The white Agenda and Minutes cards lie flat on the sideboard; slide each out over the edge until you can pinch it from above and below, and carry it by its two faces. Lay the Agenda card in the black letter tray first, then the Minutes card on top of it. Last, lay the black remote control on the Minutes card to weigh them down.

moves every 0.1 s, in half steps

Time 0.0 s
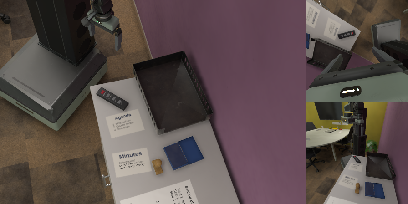C562 R473820487500600500415500553110e454753503

R500500500500500500492
R506500491501496496500
R515498476502490488480
R523498462504484480500
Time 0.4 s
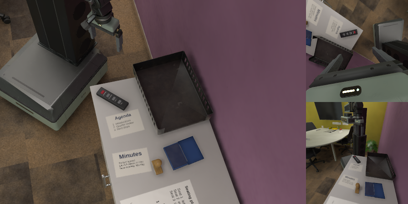C562 R475820484506600501413504548106e453753501

R529494452505480474469
R532490449505476472500
R532486447503476470488
R530482447502478470500
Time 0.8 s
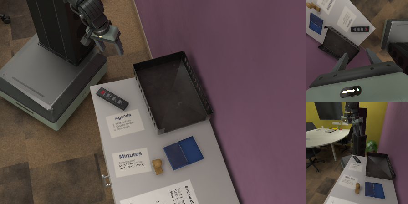C562 R482818473526596507408522533067e448753488

R530480447500478469488
R530476447500478469500
R528474446498480469488
R526470446496480469500
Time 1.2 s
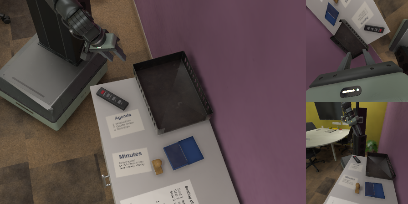C562 R488812461545589511411542519043e443753475

R524466446496480469488
R523464443496480469500
R523460443494482468488
R521458443494482468500
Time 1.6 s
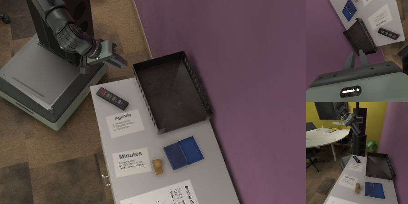C562 R493805449562577516422562504019e438753461

R516454444492482468490
R514452444492484468500
R513450443492486468492
R510452447491488470500
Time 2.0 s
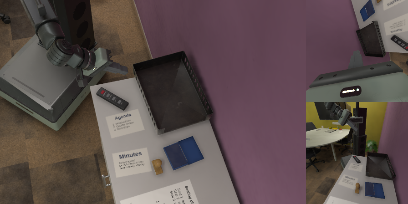C562 R496795437576562520438578491000e434753448

R506458456493490474500
R503472472495494483500
hold
R500496498498500498500
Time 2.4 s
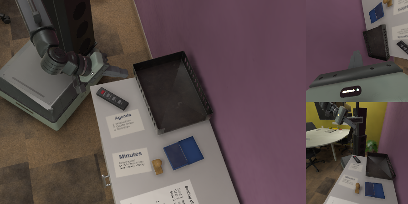C562 R496790432581555521446583486000e431753441

hold
hold
R502502502
R502508502e502506500
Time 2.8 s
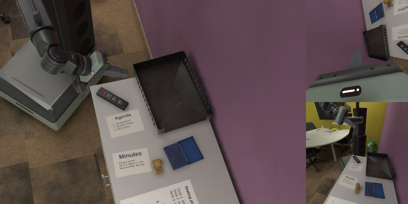C562 R496790432581555521446583486000e431753441

R500514500e500516498
R498522500e500522498
R500528500e500528498
R500536500e500536498
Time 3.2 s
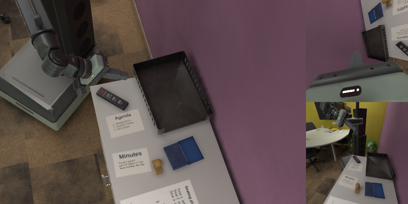C562 R496795432581555521447583486000e431757441

R500542500e500542498
R500548500e502544498
R500552500e504544499
R500558500e506544499
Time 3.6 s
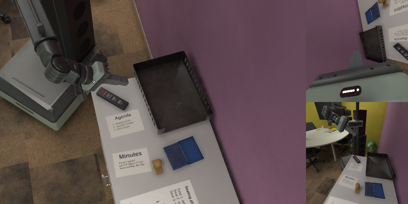C562 R496805432580556520446583486000e431767441

R500556500e504544499
R500554500e504544499
R500550500e502546498
R500552500e502546498
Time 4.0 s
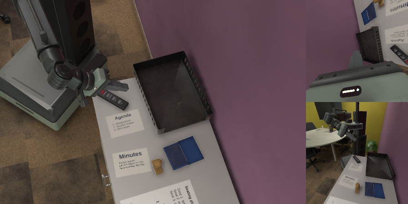C562 R496816432580557520445582486000e431777441

R500552500e500546498
R500550500e500544498
R500550500e500546498
R498550500e500544498
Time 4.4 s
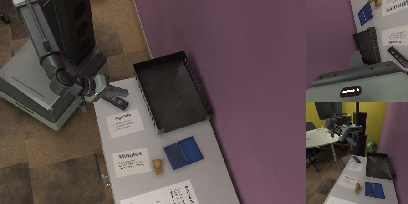C562 R496826432580557520445582486000e431787441

R500552500e500546498
R500552500e502544498
R500550500e500546498
R500550500e500546498
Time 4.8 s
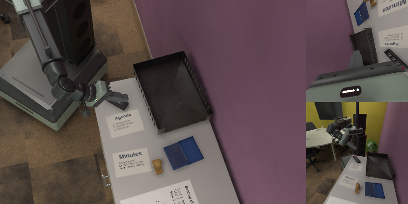C562 R496835432580557520445582486000e431797441

R500550500e500546498
R500550500e502544498
R500550500e502544498
R500552500e502544498
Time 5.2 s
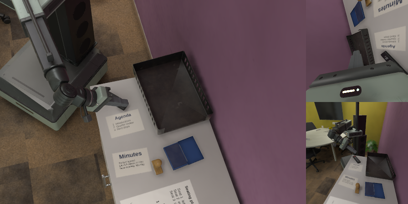C562 R496846432580557520445582486000e431807441

R500552500e502544498
R500550500e500544498
R500548500e500546498
R500552500e500546498
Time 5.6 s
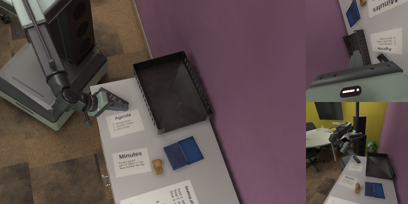C562 R496856432580557520445582486000e431817441

R498554500e502546498
R500550500e500546498
R500550500e500544498
R500548500e500544498
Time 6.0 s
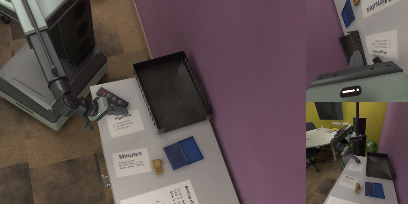C562 R496866432580557520445582486000e431827441

R500552500e502546498
R500550500e500546498
R500550500e500546498
R500546500e500544498
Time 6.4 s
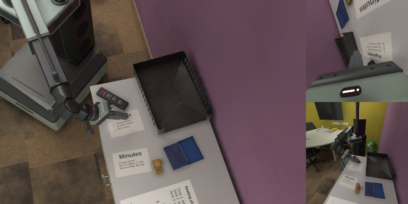C562 R496876432580557520445582486000e431837441

R500542500e498546498
R500536500e496542497
R498526502e498530498
R500518502e500518498
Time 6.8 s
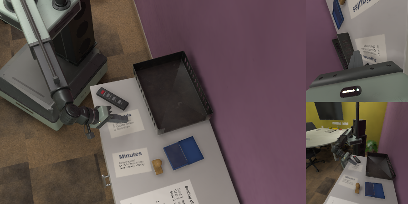C562 R496883432581555521447583486000e431845441

R500510500e500510498
hold
hold
R506504503499500504500
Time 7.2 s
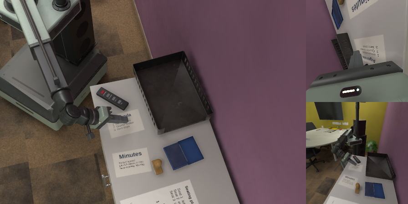C562 R496884432581555521446583486000e431847441

R509512506499500508500
R511518508498500510500
R509516506496500509500
R508510503
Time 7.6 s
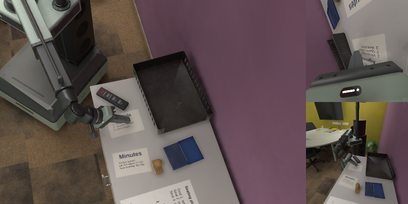C562 R498887434577560520442580485000e434847442

R504504503
hold
hold
hold
R502512502499500506500
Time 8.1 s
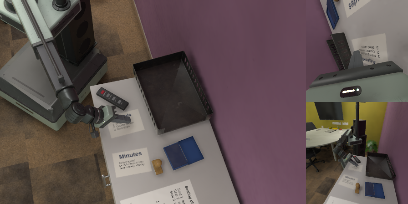C562 R499887434577561519441579484000e435847443

R502522502497500514500
R500526502497500516500
R496522499498500512500
R489514496497500508500
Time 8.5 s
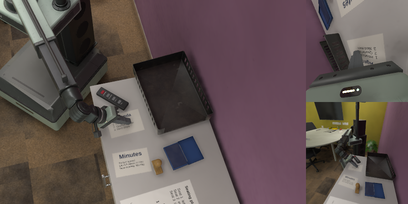C562 R499892434571568518434574483000e438846444

R477508490
R460508485499500504500
R447508478
R445508478
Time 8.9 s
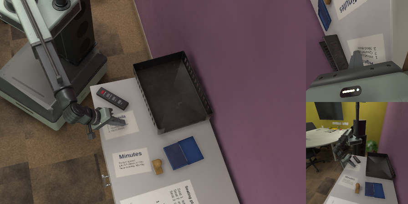C562 R492892432571568518434573483000e433846442

R445508478
R446508476
R447508476
R455510479
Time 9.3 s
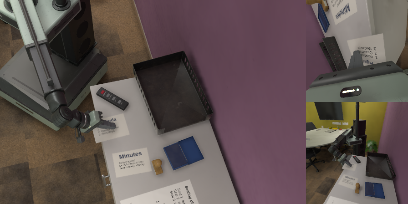C562 R482891428571568518434573483000e425846439

R464508485
R476508489
hold
hold
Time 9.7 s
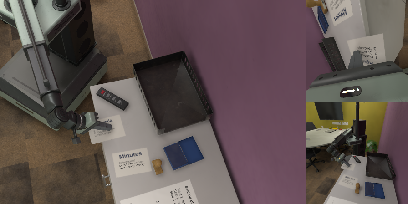C562 R479892427571568518434573483000e421846437

R493494495501500494500
R491476494505500487510
R487456495506498477509
R483442495507498471514
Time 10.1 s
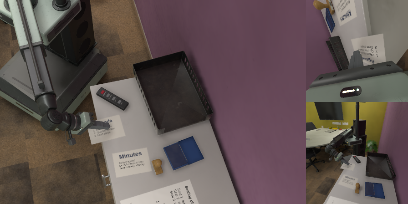C562 R476885426579558521444581485000e416846436

R475436491508498467500
R471432491510498467522
R467428490510496467500
R464426487510496467507
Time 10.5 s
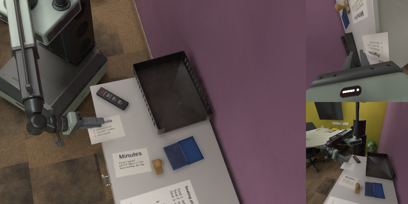C562 R470871424589538525464593490029e405846431

R458422486510498465500
R454420487510498465507
R452420487510496465500
R448422484510496467504
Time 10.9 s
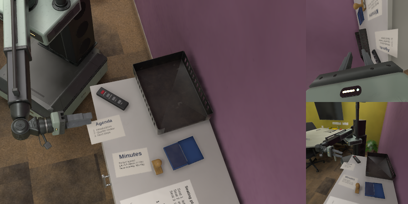C562 R460856421595514529487599496040e393846427

R452432485509498471500
R459446488506498477500
R477468494505498487500
R490486498
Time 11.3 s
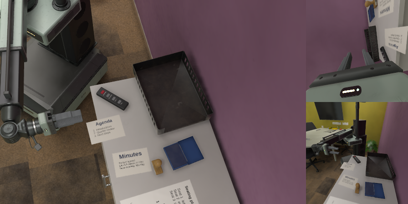C562 R453847419595501530499600500040e385846423

hold
hold
hold
R502504500e500508500
R500516500e500518500
